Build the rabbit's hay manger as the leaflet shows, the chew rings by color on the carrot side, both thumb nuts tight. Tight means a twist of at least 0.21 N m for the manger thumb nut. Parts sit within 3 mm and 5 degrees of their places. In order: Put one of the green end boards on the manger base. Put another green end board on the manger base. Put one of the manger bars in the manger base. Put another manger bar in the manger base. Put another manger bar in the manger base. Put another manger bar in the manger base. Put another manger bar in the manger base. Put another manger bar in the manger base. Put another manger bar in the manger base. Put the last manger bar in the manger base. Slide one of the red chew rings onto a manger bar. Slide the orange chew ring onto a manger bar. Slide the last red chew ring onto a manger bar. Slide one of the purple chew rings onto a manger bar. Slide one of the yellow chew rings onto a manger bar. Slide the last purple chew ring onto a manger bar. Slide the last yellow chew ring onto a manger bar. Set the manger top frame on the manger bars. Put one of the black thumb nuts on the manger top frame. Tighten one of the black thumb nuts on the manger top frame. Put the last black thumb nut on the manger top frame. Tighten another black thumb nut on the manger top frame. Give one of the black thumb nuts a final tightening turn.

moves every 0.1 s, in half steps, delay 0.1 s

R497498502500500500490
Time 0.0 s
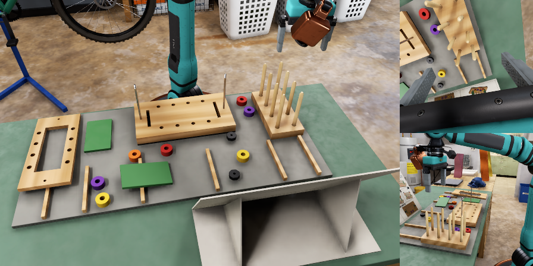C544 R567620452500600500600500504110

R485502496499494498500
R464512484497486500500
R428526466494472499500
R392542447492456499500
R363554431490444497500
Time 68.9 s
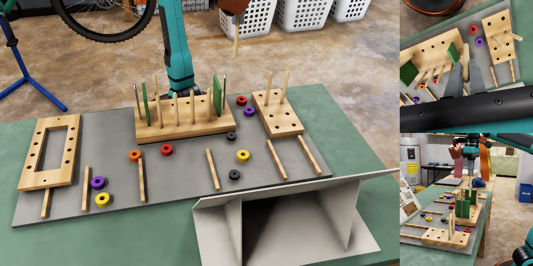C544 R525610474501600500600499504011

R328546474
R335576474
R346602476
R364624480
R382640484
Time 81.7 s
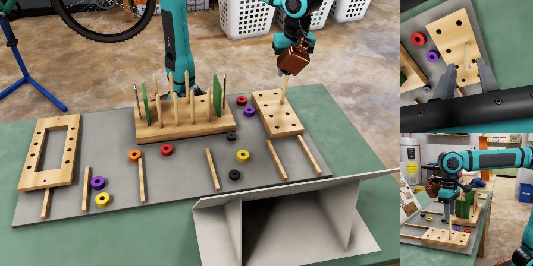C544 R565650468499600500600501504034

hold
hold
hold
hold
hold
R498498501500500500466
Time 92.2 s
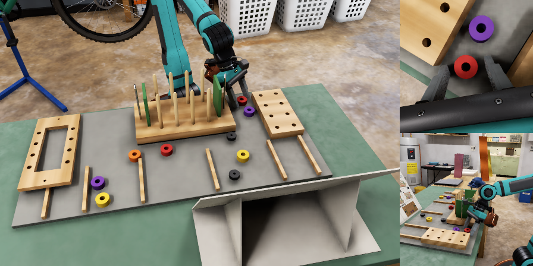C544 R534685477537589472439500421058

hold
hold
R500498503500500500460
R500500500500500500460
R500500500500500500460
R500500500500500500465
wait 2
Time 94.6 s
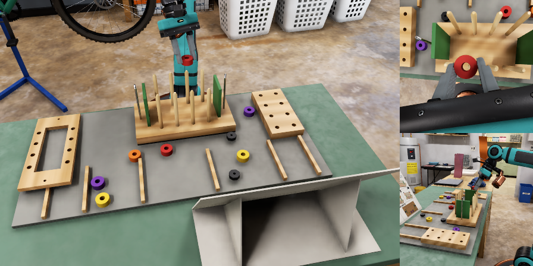C544 R488637468521588458410501457035

R362526477500542503500
R398524483500532503500
R437516492
hold
hold
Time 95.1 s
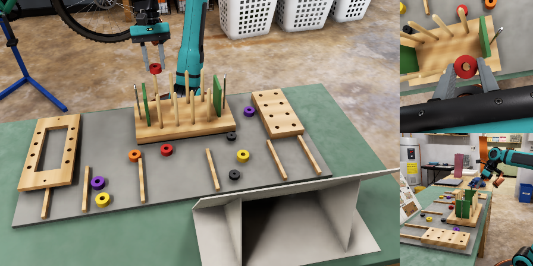C544 R463642463509589455402501481035

hold
hold
hold
R501516502
R501532502
R501552502
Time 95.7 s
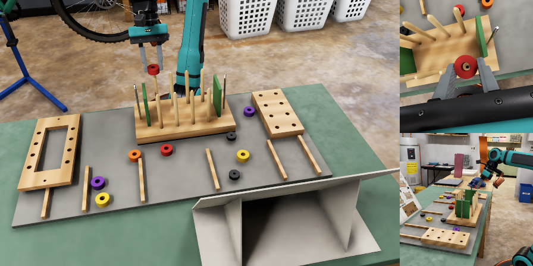C544 R462643463508589455402500482035

R500568503
R500588503
R500606503
R500608503
R500600503
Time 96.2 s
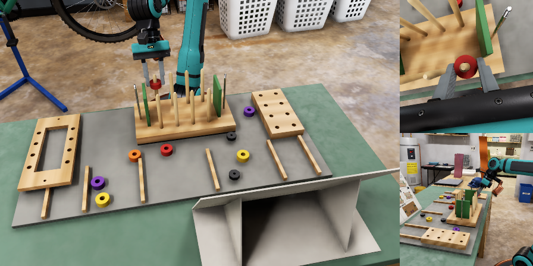C544 R462658463509589454402500482035

R500586503
R498574501
R500562500
R500548500
R501532502
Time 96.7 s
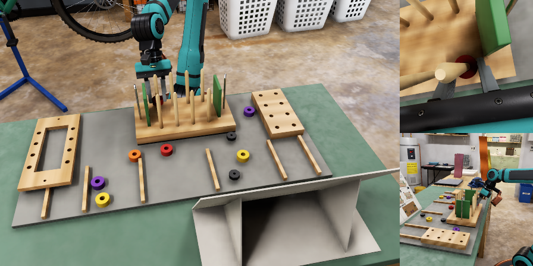C544 R462674463509589454402500482035

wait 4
R498500501500500500510
R498500501500500500506
hold
hold
hold
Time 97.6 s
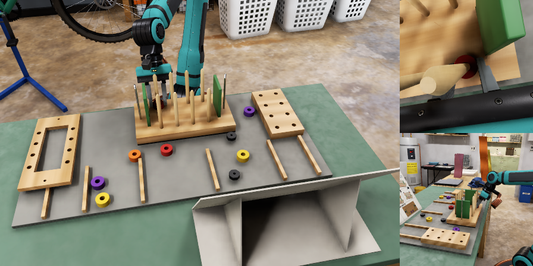C544 R463677463508589454402500482035

hold
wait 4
R498472514
R494442529
R489394543500498500500
R486356545500496500517
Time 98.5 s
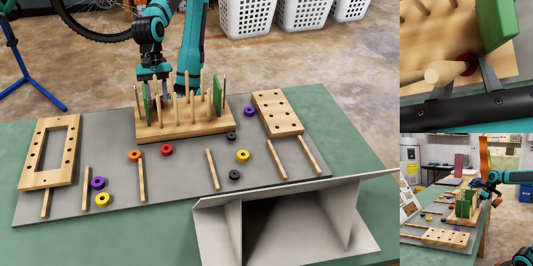C544 R462674465508589454402500482041

R482332523500490500500
R482326489500484500500
R476346433500476500500
R472376384500466500500
R469418345500458500500
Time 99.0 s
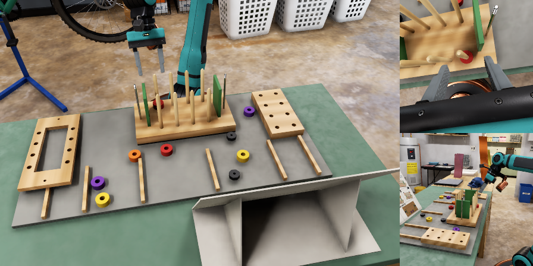C544 R459646467511589455403500476058

R466456322500454500500
R466506317499452498500
R468552323499454498500
R471600345499460498500
R475634370499466498500
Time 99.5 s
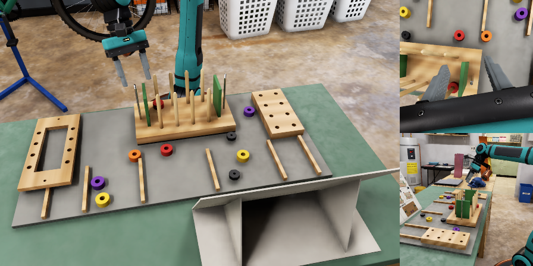C544 R453638437523589461414500449058

R480658398497474500500
R485668422497480500500
R490652443498486501500
R493620460498490501500
R496576478
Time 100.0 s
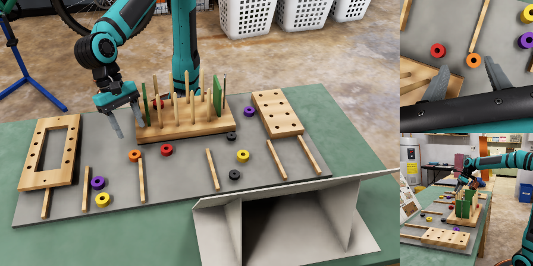C544 R449665416531589465424501435058

hold
hold
hold
hold
R501500502
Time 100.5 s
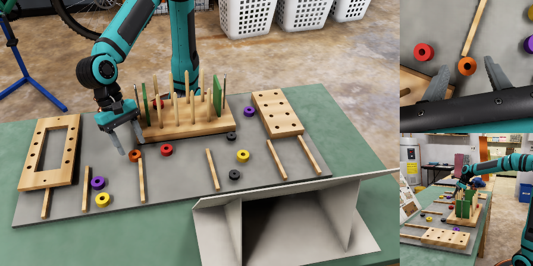C544 R449675413531588466426500433058

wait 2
R501520502
R502540503
R502554503
R502552503
R501536502
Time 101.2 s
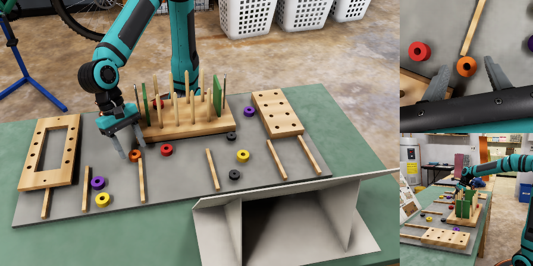C544 R449680413531589466426500433058

hold
hold
hold
hold
R500498503500500500460
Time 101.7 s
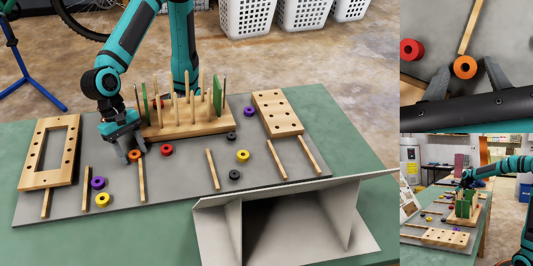C544 R449685413531588466426500433058

R501498502500500500460
R501498502500500500460
R501498502500500500490
R501494502500500500490
R501470504500500500490
R503438508
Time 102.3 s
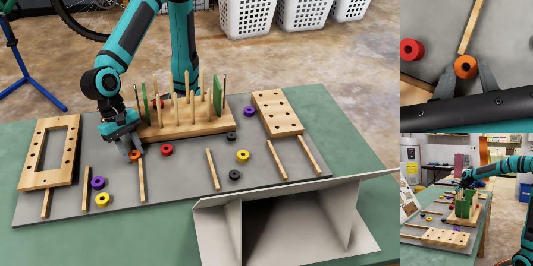C544 R449684413531589466426500433035

R505392524500504500500
R511358542500506500500
R514336564500512500500
R520328582500514500500
R527332599500518500500
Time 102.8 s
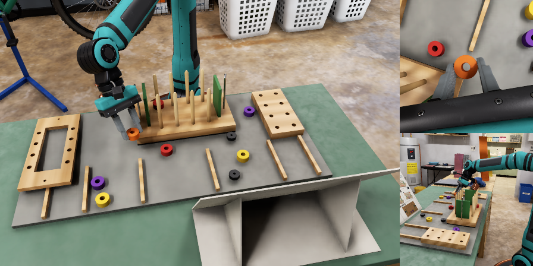C544 R450663419530589465423500436035

R538344613500522500500
R557370629500526500500
R574398642500532500500
R594438649500534500500
R607474647500536500500
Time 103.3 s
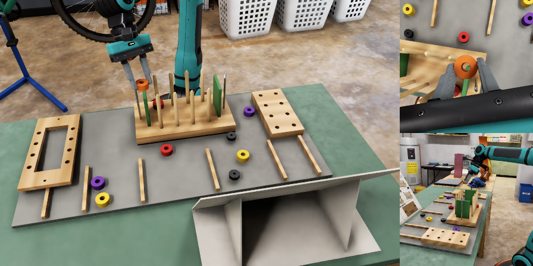C544 R459637441523589460414500449035

R615506631500534500500
R617524610500532500500
R608532587500526497500
R593534563500520497500
R571528543500514497500
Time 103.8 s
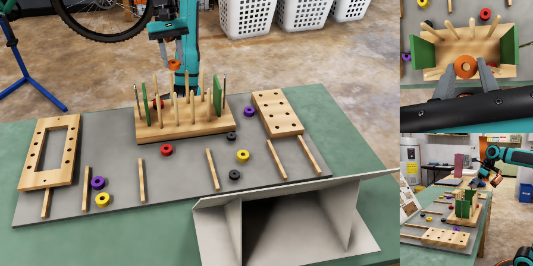C544 R480639464514589456405499469035

R544520523
hold
hold
hold
hold
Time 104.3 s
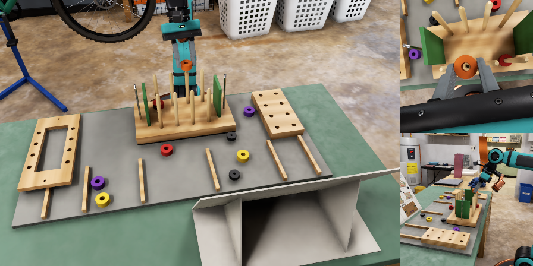C544 R487642468512589455404500474035

hold
R500514500
R498532501
R498552501
R498568501
R500590500
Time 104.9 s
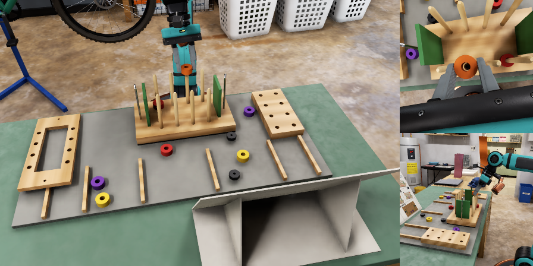C544 R487647468513589456404500473035

R501606502
R501608502
R500600503
R498586501
R498574501
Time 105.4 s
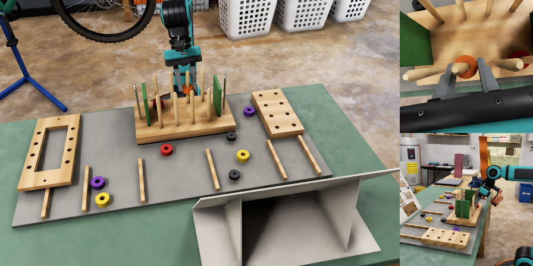C544 R487666468513589455404500474035

R498560501
R500548503
R501530502
R501518502
hold
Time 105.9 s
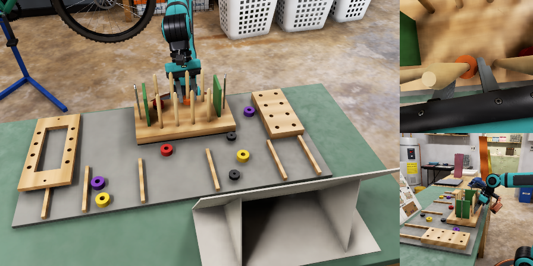C544 R487676468513589455404500474035

hold
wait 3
R500498500500500500510
R500498500500500500506
hold
hold
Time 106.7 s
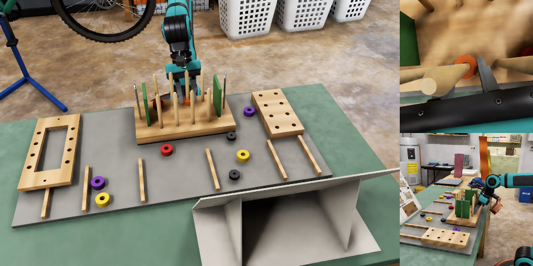C544 R487677468513589456404500474035

hold
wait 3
R497474512
R493444525501496502500
R490398537510484503500
R491362541520470507500
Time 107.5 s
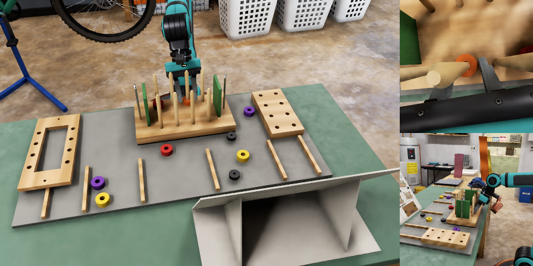C544 R487674469513589456404500473041

R493334538532450514500
R496320528540432521517
R493314515543416528500
R492318499542404534500
R487338475536394536500
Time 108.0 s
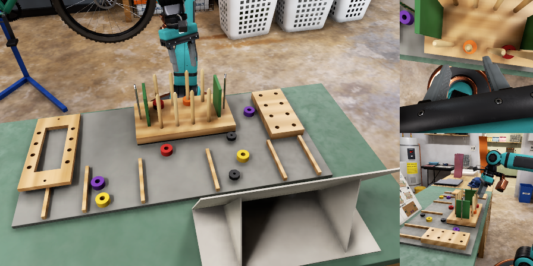C544 R486649475515595473414499450053

R482364451526384533500
R479402424517378527500
R477434403509372519500
R474464386504370512500
R473484374502368506500
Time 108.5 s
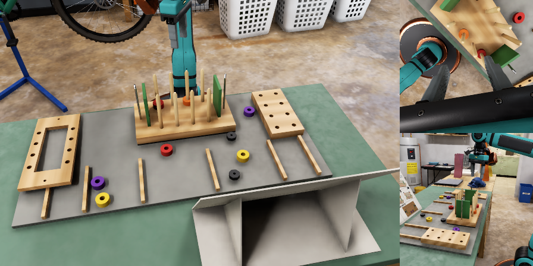C544 R483621468503600498468499405058

R472506370502368499500
R475526370504368495500
R476558376506372488500
R477590383513376483500
R480626401522388479500
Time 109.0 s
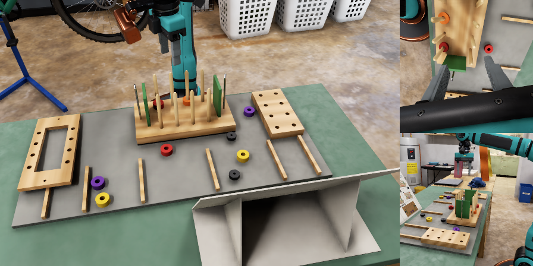C544 R478620445501600502550501414058

R482652417531402478500
R484670435537416480500
R486676446540426483500
R486672453541432488500
R485662459539438492500
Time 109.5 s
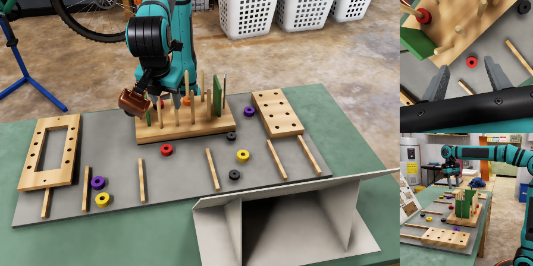C544 R474645427507597522594501466058

R486632468534450495500
R491600477525462497500
R493558488
R496530495507488500500
hold
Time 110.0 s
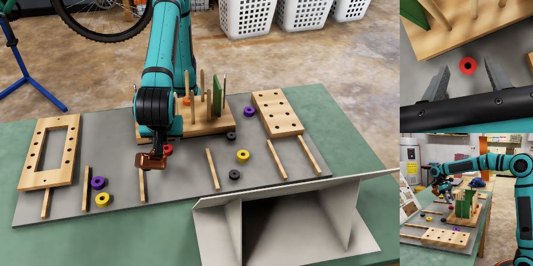C544 R472674420499589546600500502058

hold
hold
hold
R500518503
R500540503
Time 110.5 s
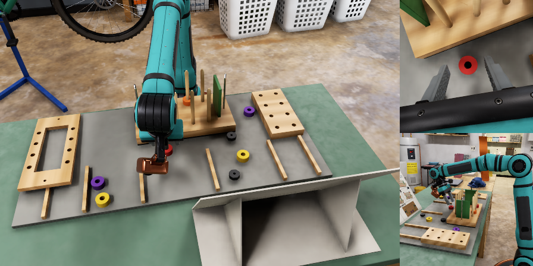C544 R472675419498588547600500504058

R500554503
R500552503
R500536503
hold
R501508502
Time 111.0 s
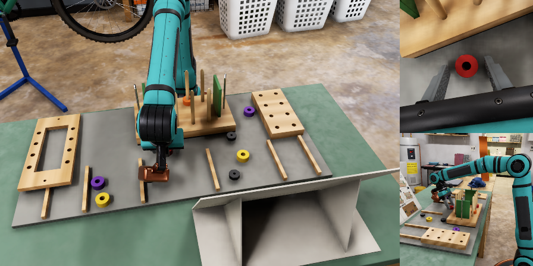C544 R472684420498588547600500504058

hold
hold
hold
R500498503500500500460
R500498503500500500460
R500498503500500500460
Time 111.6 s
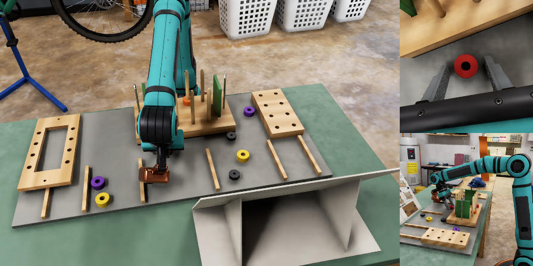C544 R472685420498588547600500504057

R501498502500500500465
R501494502
R502472503500498500500
R504444505500494500500
R513406515500474500500
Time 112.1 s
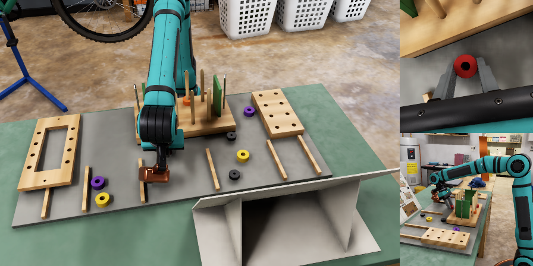C544 R472683420498588547600500505034

R523374525500452500500
R538348539500424500500
R547334547500404500500
R554332554500386500500
R556342560500376500500
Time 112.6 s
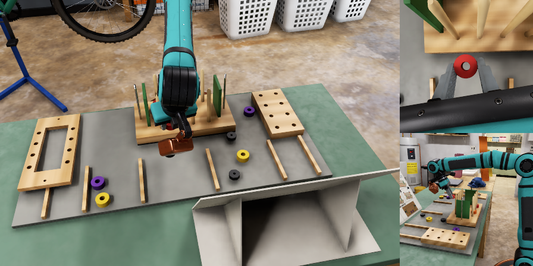C544 R476662424484589543593500536034

R554366564501370502500
R552394568501368502500
R548426569501366502500
R546452570500364500500
R542474571500364500500
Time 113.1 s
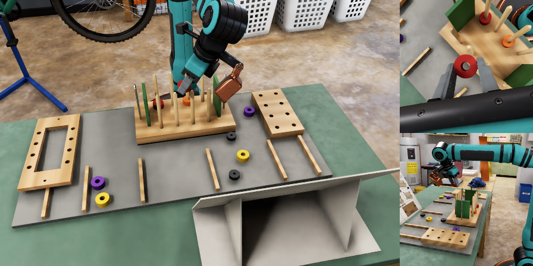C544 R487637437455588513528500596034

R543486573500364500500
R540496575500364500500
R539504578499364498500
R534512584499364498500
R530520589499366498500
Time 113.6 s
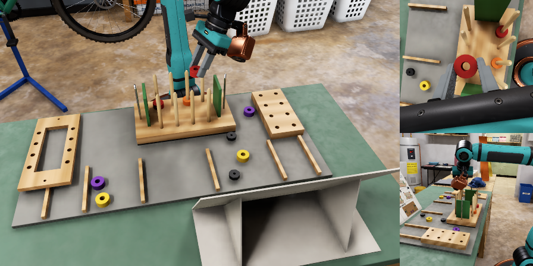C544 R494635449459588477450499587034

R526526593499368498500
R518532593500376500500
R512530581500396500500
R507524564500420500500
R504516539500450500500
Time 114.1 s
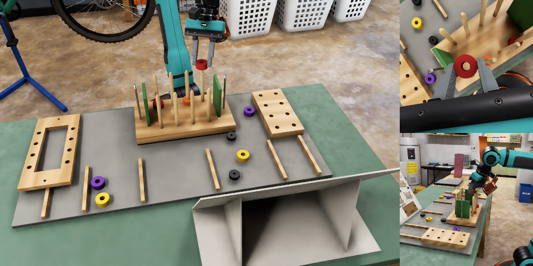C544 R499640467492589454401500516034

R503508520
hold
hold
hold
hold
R498514501
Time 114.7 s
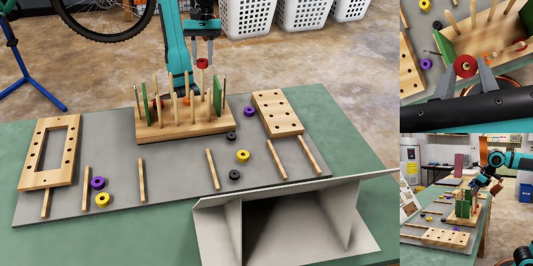C544 R499642470500589453400500499034

R498532501502500499500
R498554501
R501570502
R501590502
R501604502
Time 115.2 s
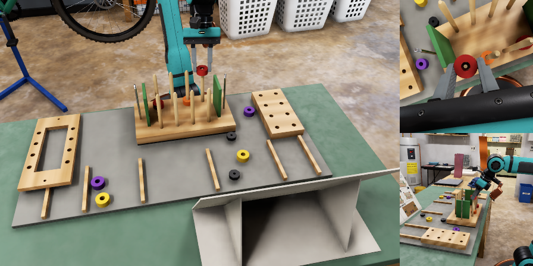C544 R499650470500589454400500499034

R500606500
R500600500
R501586502
R500574503
R500560503
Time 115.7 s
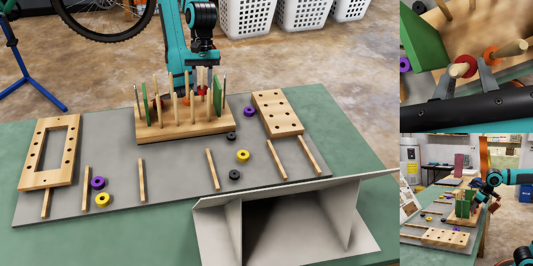C544 R499669470500589454400500499034

R500548503
R501532502
hold
R500506500
hold
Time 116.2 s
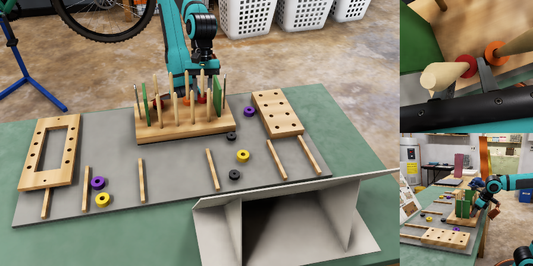C544 R499676470500589454400500499034

hold
hold
R500498500500500500510
R500498500500500500507
hold
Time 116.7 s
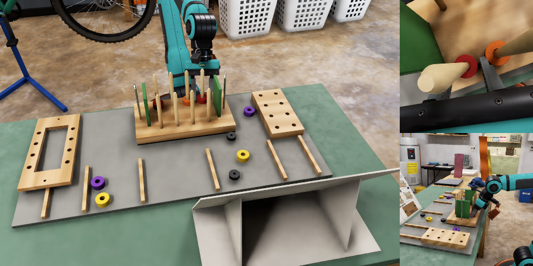C544 R499677470500589454400500499044

hold
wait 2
R501472514
R501442529
R501396549
R500360562500500500507
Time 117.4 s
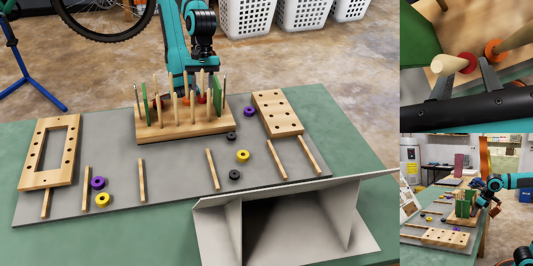C544 R499672472500589454400500499041

R498340558
R496334545500502500500
R483354507500510500500
R464380467500522500500
R434414419502540499500
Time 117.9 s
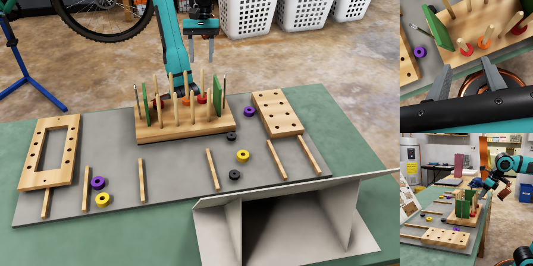C544 R498644481500589454400500501048

R408442381503556500500
R388466354503566500500
R377484342503572500500
R372494338503576500500
R369500338503578500500
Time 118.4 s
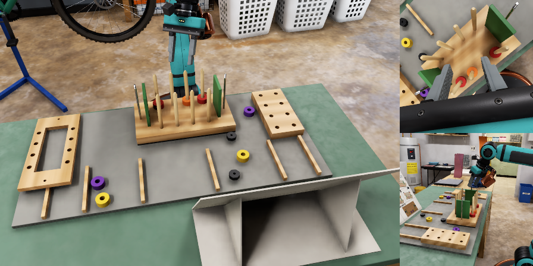C544 R481634458485590459407501536048

R369504338503578500500
R371512339501578502500
R371526344500576500500
R376544348500574500500
R381568354500570500500
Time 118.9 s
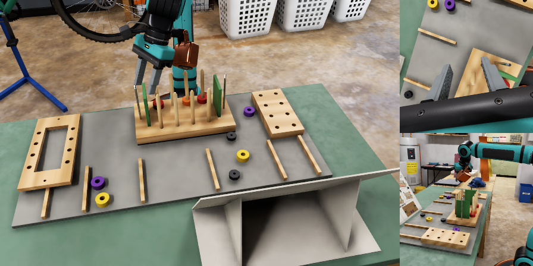C544 R457636428468591473436500576048

R387590362500566500500
R397614372500562500500
R404632382500558500500
R413640390500554500500
R420642400500550500500
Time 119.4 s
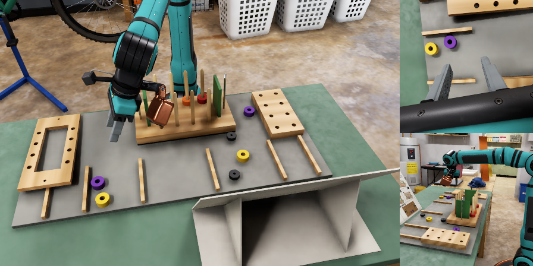C544 R438654403461591489472500596048

R434622417499540498500
R450596438499532498500
R469560461
hold
hold
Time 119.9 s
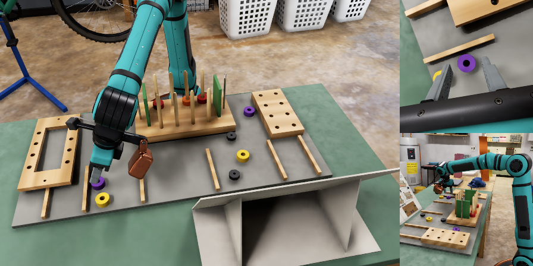C544 R427674390460592498494500600048

hold
hold
hold
R501520502
R502540503
R502554503
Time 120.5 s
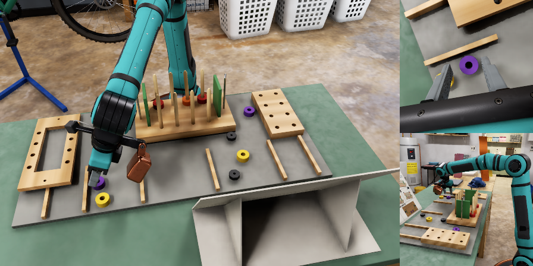C544 R426676389460592498496500600048

R502552503
R501536502
hold
R501506502
hold
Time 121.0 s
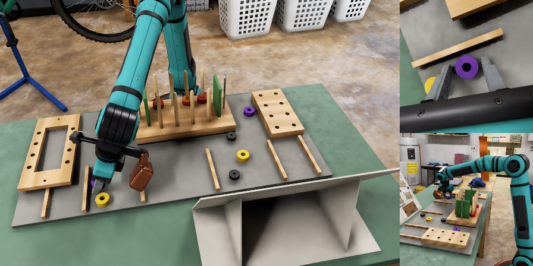C544 R427684389460592498496500600048

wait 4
R502496503
hold
hold
R501496502501500502460
R501498502501500502460
R501498502500500500460
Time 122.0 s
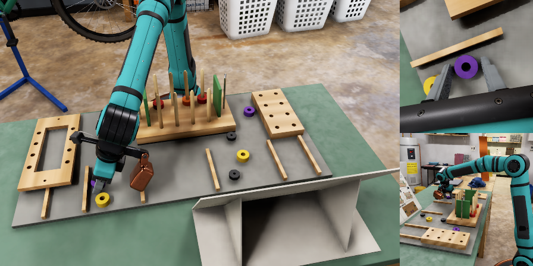C544 R427685389460592498496500600037

R501498502500500500490
R500486503500502500490
R501464504500502500490
R504434509499514498500
R513406521500534493500
R522386536498560487500
